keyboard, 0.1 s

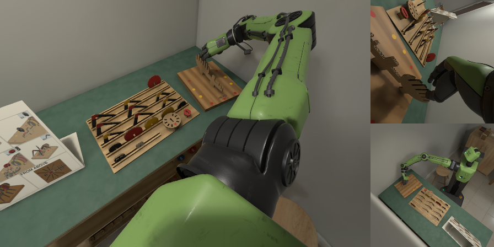R 108 442 682, -34 77 54, -88 -6 -47, 20, tips 15 29 125, 23 64 126, 6 64 126, -10 40 66. Base. Head -52 58. Camera 591, 0 85 53, 100 0 0

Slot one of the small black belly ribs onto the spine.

> r3 s1
